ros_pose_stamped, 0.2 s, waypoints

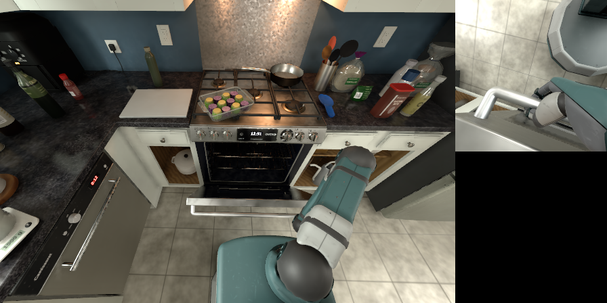R 356 -251 614, 79 -51 -33, -33 9 -94, 0, tips 17 47 120, 22 57 124, 5 44 121. Base. Head 0 50. Camera 19 173 1539, 64 0 -77, 0 -100 0
pose: {position: {x: 0.3559, y: -0.2512, z: 0.6141}, orientation: {x: -0.428, y: 0.695, z: -0.521, w: 0.250}}
gripper: {position: 0.0000}
thumb: {thumb_x: 0.0166, thumb_y: 0.0474, thumb_z: 0.1198}
index: {index_x: 0.0219, index_y: 0.0572, index_z: 0.1237}
middle: {middle_x: 0.0052, middle_y: 0.0441, middle_z: 0.1213}
base: {forward: 0.0000, left: 0.0000, turn_left: 0.000}
head: {pan: 0.002, tilt: 0.873}

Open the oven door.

pose: {position: {x: 0.3101, y: -0.2495, z: 0.5776}, orientation: {x: -0.411, y: 0.722, z: -0.510, w: 0.224}}
thumb: {thumb_x: 0.0181, thumb_y: 0.0588, thumb_z: 0.1149}
index: {index_x: 0.0214, index_y: 0.0496, index_z: 0.1212}
middle: {middle_x: 0.0052, middle_y: 0.0395, middle_z: 0.1187}
base: {forward: -0.0002, left: 0.0000, turn_left: -0.001}
